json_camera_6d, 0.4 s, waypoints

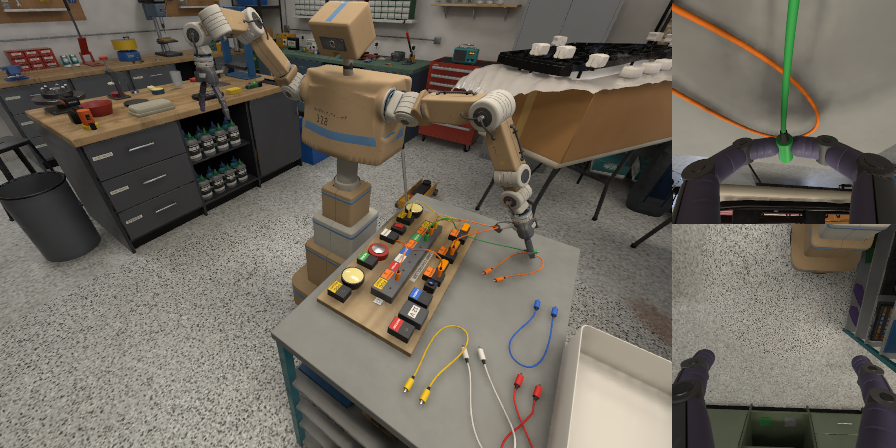R -437 -405 1080, -2 81 59, 80 37 -48, 126, tips 0 -74 146, 0 74 147. L 659 98 1014, 46 79 40, 32 -57 76, 7, tips 0 13 129, 0 -11 130. Base. Camera 1551, 0 -80 -60
{"right": {"position": [-0.437, -0.405, 1.080], "rotation": [0.604, -0.461, 0.651, 0.797, 0.368, -0.479], "gripper": 0.126, "thumb": [0.000, -0.074, 0.146], "index": [0.000, 0.074, 0.147]}, "left": {"position": [0.659, 0.098, 1.014], "rotation": [-0.830, 0.221, 0.512, 0.316, -0.569, 0.759], "gripper": 0.007, "thumb": [0.000, 0.013, 0.129], "index": [0.000, -0.011, 0.130]}, "base": [0.000, 0.000, 0.000]}

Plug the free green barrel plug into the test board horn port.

{"right": {"position": [-0.438, -0.405, 1.080], "rotation": [0.604, -0.461, 0.651, 0.797, 0.366, -0.480], "gripper": 0.126, "thumb": [0.000, -0.074, 0.146], "index": [0.000, 0.074, 0.147]}, "left": {"position": [0.660, 0.043, 0.973], "rotation": [-0.829, 0.207, 0.520, 0.327, -0.574, 0.750], "gripper": 0.000, "thumb": [0.000, 0.002, 0.124], "index": [0.000, 0.006, 0.120]}, "base": [0.000, 0.000, 0.000]}
